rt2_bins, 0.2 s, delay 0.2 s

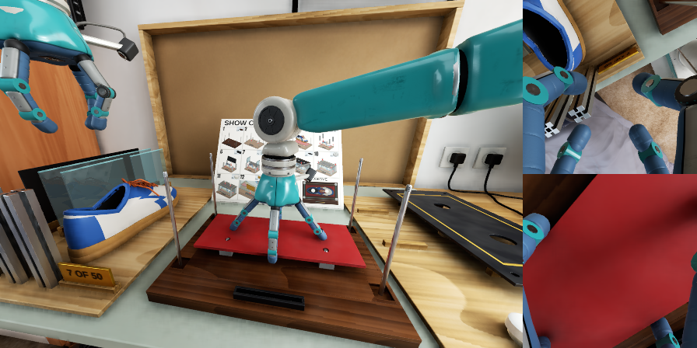R 466 50 48, 0 1 -100, -100 -3 0, 111, tips 0 -63 123, 88 0 115, 0 61 123, -87 0 116. L 363 325 260, 1 0 -100, 31 -95 1, 50, tips 0 32 123, 32 0 123, 0 -32 123, -32 0 123. Base. Head 12 17. Camera 169 19 263, 94 19 -30, 20 -98 0

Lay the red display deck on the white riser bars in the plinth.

0 128 128 128 128 128 128 20 128 128 128 128 128 128 128 128 128 127 128 128 128 128 128 128 128 128 154 128 128 128 128 128 128 128 128 128 128 128 128 128 128 128 128 128
